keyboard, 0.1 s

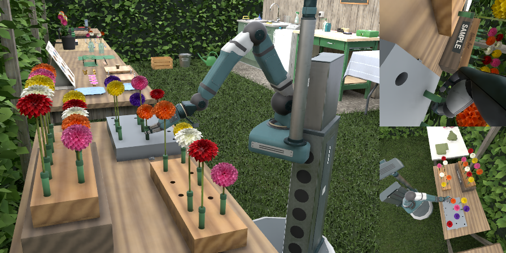R -161 537 1453, -78 50 38, -44 0 -90, 20, tips 15 23 124, 15 71 126, 7 44 74. Base. Camera 581, 0 34 94, 100 -1 0

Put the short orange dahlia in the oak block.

> a3 w2
